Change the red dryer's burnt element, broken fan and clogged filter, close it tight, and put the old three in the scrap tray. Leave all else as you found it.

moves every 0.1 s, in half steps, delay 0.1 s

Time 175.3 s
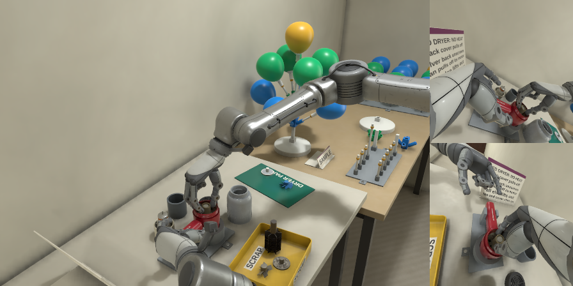C528 R486657460506599491409502459020t516532634i526570635m506568634r489547560e588589503 L476647427527534590596500472055t511498634i516400635m506453580r489456571e518645293

Rm500507501
R502488500m500507502
R502472500500502500500t499495501m500507503
R494458501502510500500t500498500m500505502
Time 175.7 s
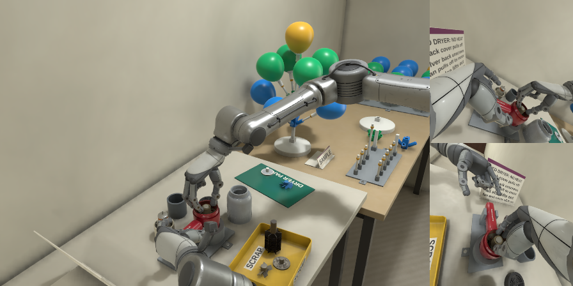C528 R486654460506599491408502460027t515529634i526571635m507574635r489547560e588587504 L476647427527534590596500472055t511498634i516400635m506453580r489456571e518645293

R480452501506522501500m500499500r500499503
R455464502506528503500t500501500m500496499r500499505
R429486505506532503500t500501500i500501500r500499506
R414502509508532503500r500499506
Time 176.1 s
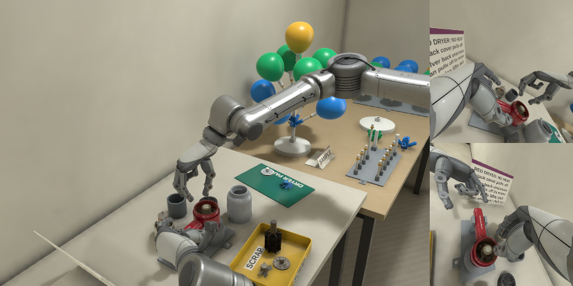C528 R476647461504600493402502478026t515529634i526571635m507572635r489546565e582583498 L476647427526534590596500472055t511498634i516400635m506453580r489456571e518645293

R410506509508532503500r500499505e430506420
R420512508508534503500r500498504e440516420
R435522506509534505500r500498503e447526423
R457534505507526505500 L504496501
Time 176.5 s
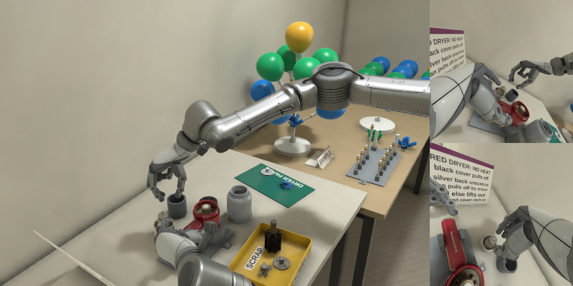C528 R458651463502600498400502503026t515529634i526572635m506572635r489544571e569586482 L476647427526534590596500472055t511498634i516400635m506453580r489456571e518646293

R481532504505518505500
R498526502
R504512501502504502500
hold
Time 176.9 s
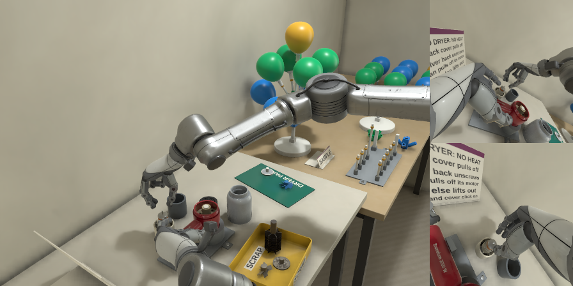C528 R455656463500600500401500511026t515529634i526572635m507572635r489543571e567590478 L476647427527534590596500472055t511498634i516400635m506453580r489456571e518645293

hold
hold
hold
R504500501t500499500i500501500m500501500 Le492508503
R504510501t499496500i500504500m500505500
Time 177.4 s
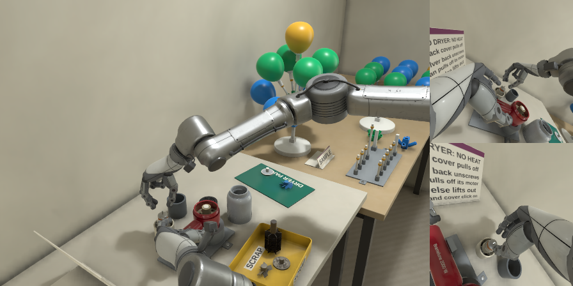C528 R455656463500600500401500511026t515529634i526572635m507572635r489543571e567590478 L476647427527534590596500472055t511498634i516400635m506453580r489456571e518645293

R504524501t499494500i500507500m500507500
R504530501
R506534501
R506532501
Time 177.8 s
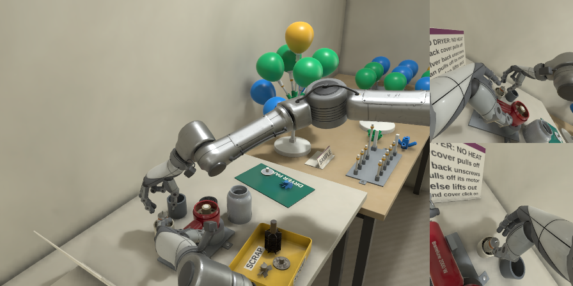C528 R455661463500600500401500511038t514524634i526578635m507578635r489543571e567594478 L476647427527534590596500472055t511498634i516400635m506453580r489456571e517646293

R504526501t500499500
R504514501
R504504499
hold
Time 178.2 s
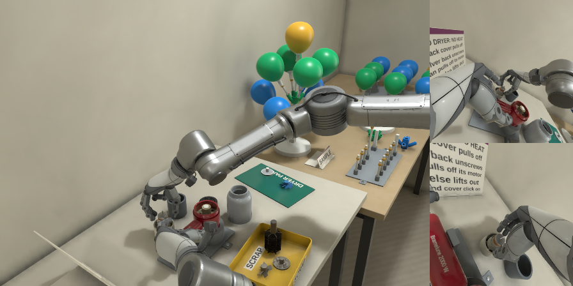C528 R455667463500600500401500511039t514523634i526579635m507579635r489543571e567598477 L476647427527534590596500472055t511498634i516400635m506453580r489456571e517646293

hold
Rt500502500i500499500m500499500
Rt501505500i500495500m500495500
Rt501508500i500492500m500492500
Rt502510500i500490500m500490500
Rt502510500i499489500m500489500
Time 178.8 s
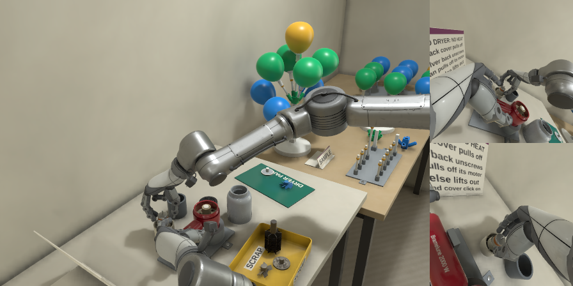C528 R455667463500600500401500511028t515529634i526573635m507573635r489543571e567598477 L476647427527534590596500472055t511498634i516400635m506453580r489456571e517646293

Rt500502500i499497500m500499500
R504498501t500506498i499499499m500498498r500500499
Rt501515495i499496498m500495497r500500497
R504494501500498500500t501516495i499494498m500494497
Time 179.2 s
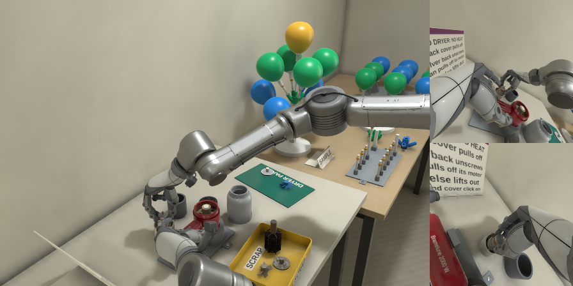C528 R455667463500600500401500511022t515532634i526570635m507570635r489543571e567598477 L476647427527534590596500472055t511498634i516400635m506453580r489456571e517646293

R504478501t501514496i499493498m500493497r500500497
R504458501500496500500t501515496i499491498m500491497r500500497
R504432501500488500500t501515496r500500497
R506412501500482500500t501516495i499491497r500500497e503450510
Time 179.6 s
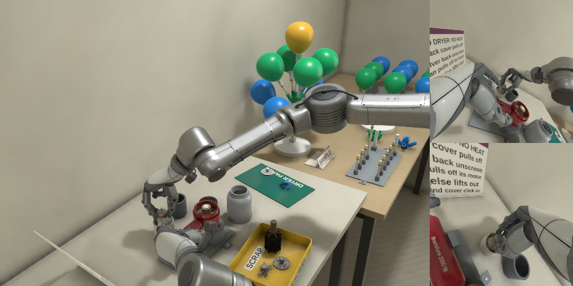C528 R455663463500600500400500510020t516533634i526570635m507570635r489543567e567596478 L476647427527534590596500472055t511498634i516400635m506453580r489456571e517646293

R512400498500478500500t501519494i498490497m499490496r500501497e504442515
R523400497500474500500t501519494i498491497r500501497e513442522 Le498498504
R545412496500472500500t501519494r500501497e529448542
R571432493498470500500t501519494r500501498e548460563
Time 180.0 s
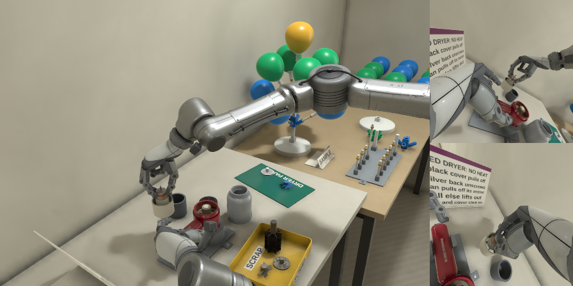C528 R458641463500600501400500491020t516533634i526569635m506569635r489544563e572581486 L476647427527534590596500472055t511498634i516400635m506453580r489456571e517646293

R592454492498472500500t501519494r500501498e561470572
R602476491498474498500t501519494m500491497r500502499e564482569
R598498488498474498500t501519494e557496558
R584514489498476498500t501519494e547506544
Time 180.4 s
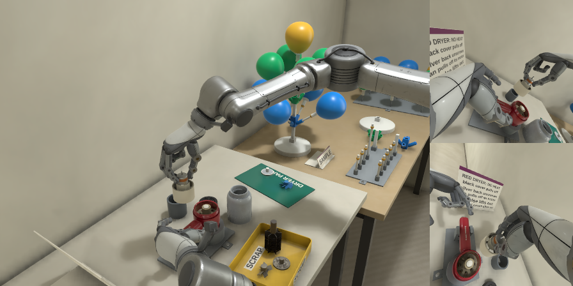C528 R474633461499600501404499473020t516533634i526569635m506569635r489546561e583576498 L476647427527534590596500472055t511498634i516400635m506453580r489456571e517646293

R553526493498482498500t501519494
R525532497498488498500t501519494
R508522499t501519494
R504508501t500519494
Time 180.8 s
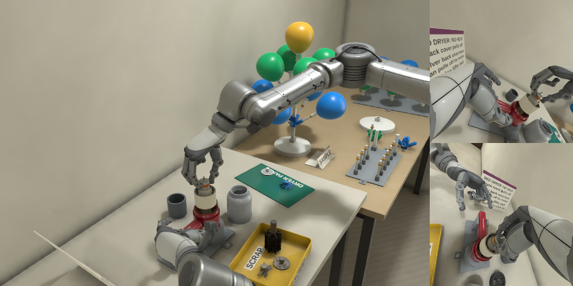C528 R486639459500600500408500460020t516533634i526569635m506569635r489546561e590578505 L476647427527534590596500472055t511498634i516400635m506453580r489456571e517646293

Rt500519494m500491496
Rt500519494
Rt500519494
Rt500519494
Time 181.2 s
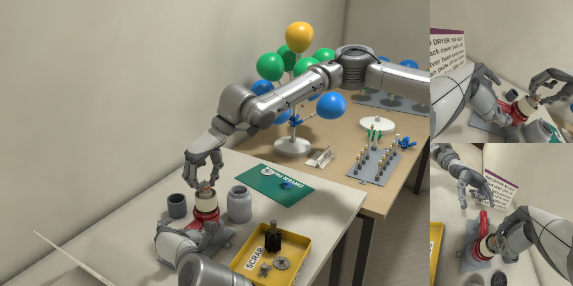C528 R486640459500600500408500460020t516533634i526569635m506569635r489546561e590579505 L476647427527534590596500472055t511498634i516400635m506453580r489456571e517646293

Rt500519494
Rt500519494
Rt500519494
R504500499502500502500t500519494
R502506498t500519494
R502508500t500519494
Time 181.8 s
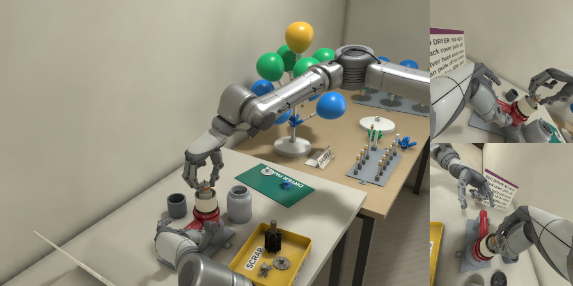C528 R486640459499600501408500460020t516533634i526569635m506569635r489546561e590579505 L476647427527534590596500472055t511498634i516400635m506453580r489456571e517646293

R502508500500500502500t500519494
R504508501t500519494
R504508501t499519494
R504508501t499519494
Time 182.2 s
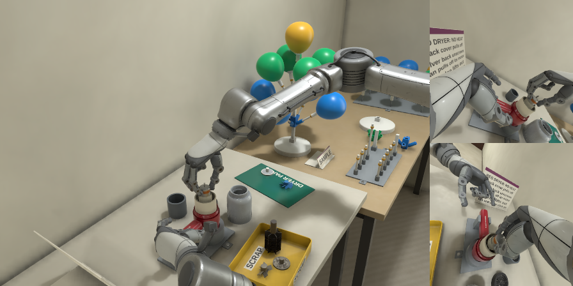C528 R486642459499600501408499460020t516533634i526569635m506569635r489546561e590581505 L476647427527534590596500472055t511498634i516400635m506453580r489456571e517646293

R504510501t499519494
R504510501t499519494
R504510501t499519494
R504508501t499519494
